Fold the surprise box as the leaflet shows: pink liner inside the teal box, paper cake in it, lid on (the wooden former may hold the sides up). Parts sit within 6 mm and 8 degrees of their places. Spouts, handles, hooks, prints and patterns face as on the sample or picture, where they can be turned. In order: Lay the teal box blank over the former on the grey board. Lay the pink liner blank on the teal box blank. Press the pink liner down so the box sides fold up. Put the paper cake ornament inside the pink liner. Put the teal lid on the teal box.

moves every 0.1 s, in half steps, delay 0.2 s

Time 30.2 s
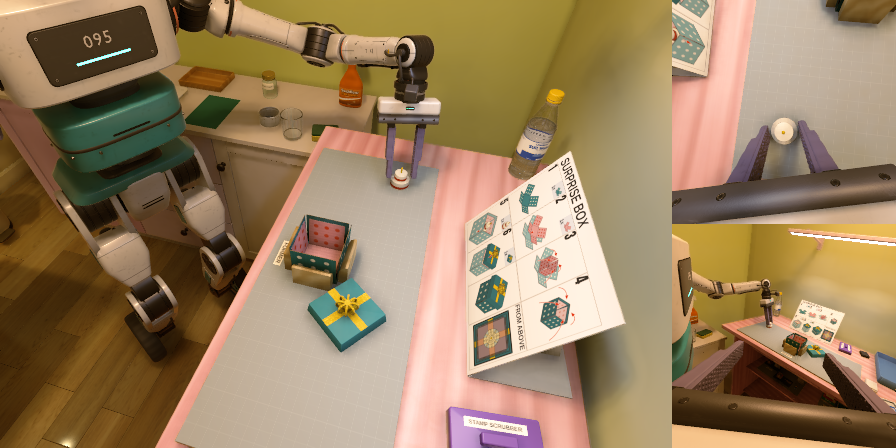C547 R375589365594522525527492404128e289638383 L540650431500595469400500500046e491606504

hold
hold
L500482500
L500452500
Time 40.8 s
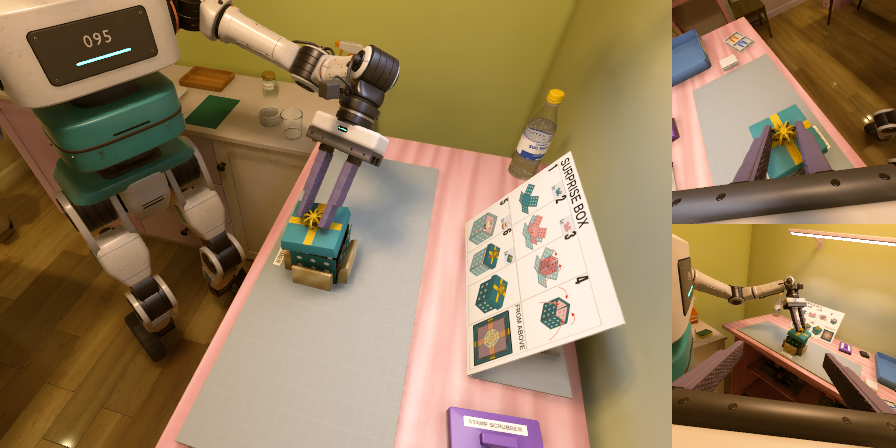C547 R375589365594522525527492404128e289638383 L492625368463575445421506561037e488604468

L509514505
L510512507
L511512505497500503500
L506516503495500509500
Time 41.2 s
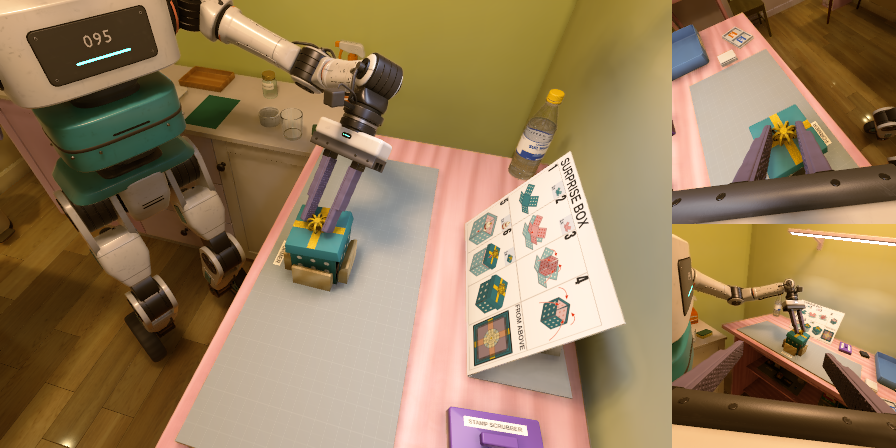C547 R375589365594522525527492404128e289638383 L494628370463575446421505561037e488605469

L501522501493500513500
L501522501493500513500
L500520503493500510500
L499512501
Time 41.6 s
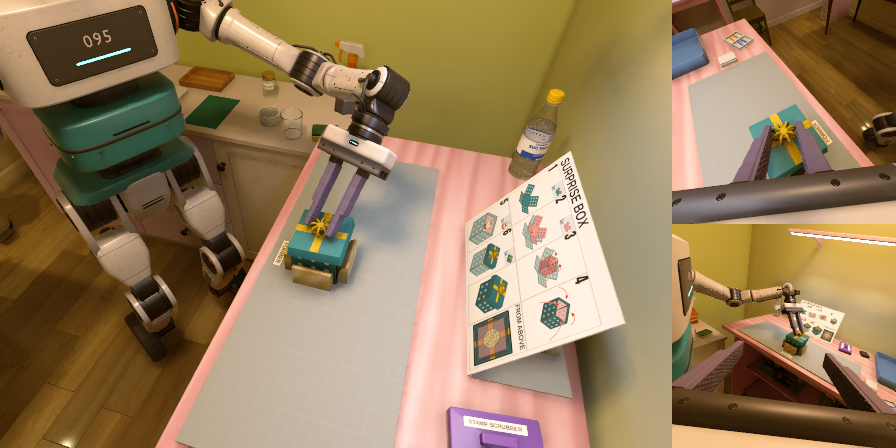C547 R375589365594522525527492404128e289638383 L495632370457569442421501561037e487608470

hold
hold
L500502500501500501535
hold
L499502499500500500500
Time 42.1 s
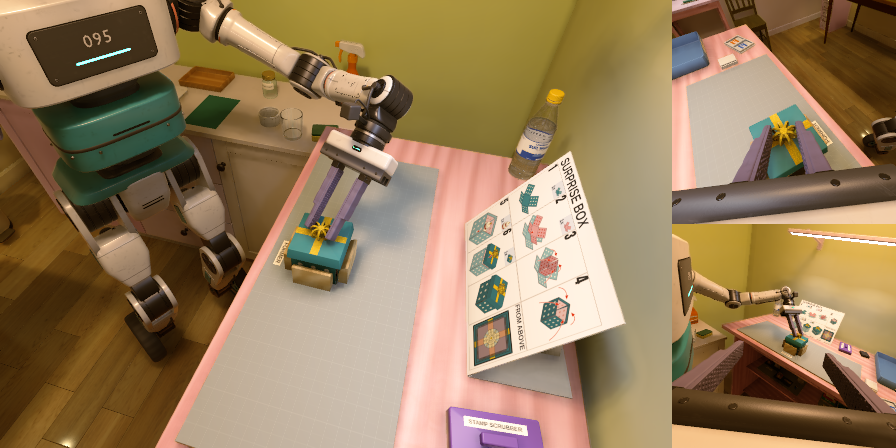C547 R375589365594522525527492404128e289638383 L495634370455567441421500561037e487610471

hold
L500500500
hold
L501496501
